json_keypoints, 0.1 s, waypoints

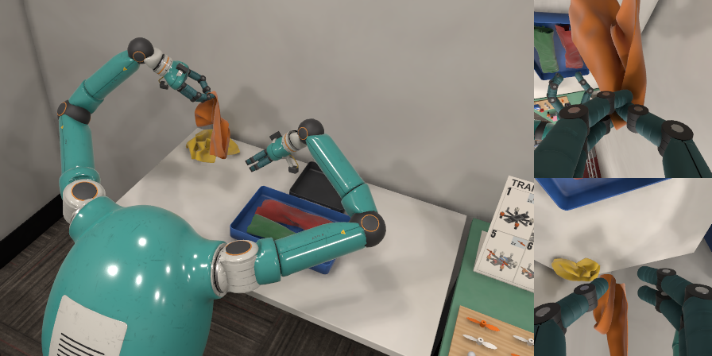R 483 -92 219, 6 69 -72, -97 20 11, 30, tips 0 -24 145, 12 23 146, -12 23 146. L 535 99 365, 39 -69 -61, 91 23 33, 0, tips 0 1 144, 12 1 145, -12 -3 147. Base. Camera -632 -590 1163, 71 29 -64, 42 -91 5
{"right": {"points": [475.2, -175.0, 305.8, 507.1, -97.1, 216.7, 458.4, -87.0, 222.1], "thumb": [0.0, -24.2, 145.4], "index": [11.5, 22.9, 146.4], "middle": [-11.5, 22.9, 146.4]}, "left": {"points": [488.0, 180.9, 438.6, 544.3, 100.9, 368.4, 526.0, 96.4, 361.7], "thumb": [0.0, 1.0, 143.8], "index": [11.5, 1.5, 145.4], "middle": [-11.5, -2.7, 146.9]}, "base": [0.0, 0.0, 0.000]}

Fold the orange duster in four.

{"right": {"points": [487.4, -166.7, 292.3, 517.8, -72.2, 220.4, 468.5, -66.7, 224.0], "thumb": [0.0, -24.6, 145.8], "index": [11.5, 23.1, 146.4], "middle": [-11.5, 23.2, 146.5]}, "left": {"points": [489.2, 181.9, 438.3, 544.5, 100.9, 368.3, 526.1, 96.5, 361.9], "thumb": [0.0, -21.5, 128.9], "index": [11.5, 18.8, 135.5], "middle": [-11.5, 17.8, 134.8]}, "base": [0.5, -0.8, 0.000]}
